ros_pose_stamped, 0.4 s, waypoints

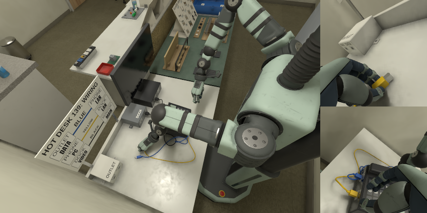R 335 -71 186, -17 -1 -99, -3 100 0, 22, tips 13 26 105, 17 57 106, 4 64 105, -8 28 56. L 501 304 14, 23 7 -97, -26 -96 -13, 10, tips 14 -36 103, 19 -59 106, 3 -58 107, -8 -28 56. Base. Camera 168 452 942, 37 -40 -84, -82 -56 -10
right_pose: {position: {x: 0.3348, y: -0.0705, z: 0.1857}, orientation: {x: 0.014, y: -0.996, z: 0.003, w: 0.084}}
right_gripper: {position: 0.0223}
right_thumb: {thumb_x: 0.0127, thumb_y: 0.0258, thumb_z: 0.1049}
right_index: {index_x: 0.0169, index_y: 0.0573, index_z: 0.1063}
right_middle: {middle_x: 0.0037, middle_y: 0.0639, middle_z: 0.1052}
right_ring: {ring_x: -0.0080, ring_y: 0.0276, ring_z: 0.0563}
left_pose: {position: {x: 0.5013, y: 0.3044, z: 0.0143}, orientation: {x: -0.983, y: 0.138, z: -0.112, w: 0.050}}
left_gripper: {position: 0.0102}
left_thumb: {thumb_x: 0.0137, thumb_y: -0.0358, thumb_z: 0.1030}
left_index: {index_x: 0.0186, index_y: -0.0590, index_z: 0.1061}
left_middle: {middle_x: 0.0028, middle_y: -0.0583, middle_z: 0.1069}
left_ring: {ring_x: -0.0079, ring_y: -0.0277, ring_z: 0.0562}
base: {forward: 0.0000, left: 0.0000, turn_left: 0.000}

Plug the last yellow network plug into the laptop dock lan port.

right_gripper: {position: 0.0225}
right_thumb: {thumb_x: 0.0127, thumb_y: 0.0259, thumb_z: 0.1049}
right_index: {index_x: 0.0162, index_y: 0.0573, index_z: 0.1063}
right_middle: {middle_x: 0.0037, middle_y: 0.0644, middle_z: 0.1059}
right_ring: {ring_x: -0.0077, ring_y: 0.0273, ring_z: 0.0559}
left_pose: {position: {x: 0.5013, y: 0.3045, z: 0.0145}, orientation: {x: -0.983, y: 0.138, z: -0.112, w: 0.050}}
left_gripper: {position: 0.0000}
left_thumb: {thumb_x: 0.0156, thumb_y: -0.0552, thumb_z: 0.0939}
left_index: {index_x: 0.0177, index_y: -0.0421, index_z: 0.1021}
left_middle: {middle_x: 0.0031, middle_y: -0.0422, middle_z: 0.1032}
left_ring: {ring_x: -0.0081, ring_y: -0.0274, ring_z: 0.0559}
